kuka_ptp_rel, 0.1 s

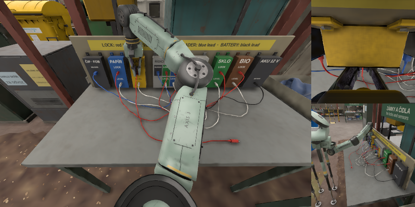R joints 26 115 -77 66 106 -108 44, 800 107 148, 8 0 -100, 2 -100 0, 12. Torso joints 522. Base. Head 0 42. Camera 238 0 408, 74 0 -67, 0 -100 0

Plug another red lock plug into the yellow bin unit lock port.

PTP_REL {A1 0.17, A2 -0.05, A3 0.17, A4 0.27, A5 0.27, A6 -0.21, A7 0.33}
GRIP(0.0)
